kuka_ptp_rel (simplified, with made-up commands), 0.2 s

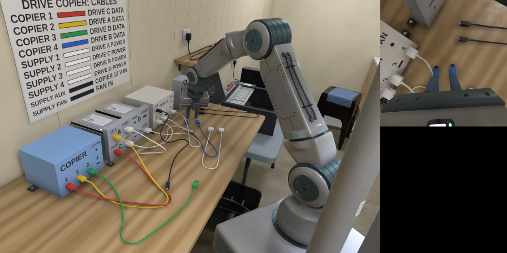R joints -9 32 -5 95 -10 35 31, 666 20 39, 32 -12 -94, -33 -94 1, 25. Torso joints 579. Base. Camera -249 565 548, 76 -45 -47, -48 -88 6

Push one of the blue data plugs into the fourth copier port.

PTP_REL {A1 -0.68, A2 0.76, A3 -0.37, A4 0.49, A5 -0.19, A6 -1.80, A7 0.81}
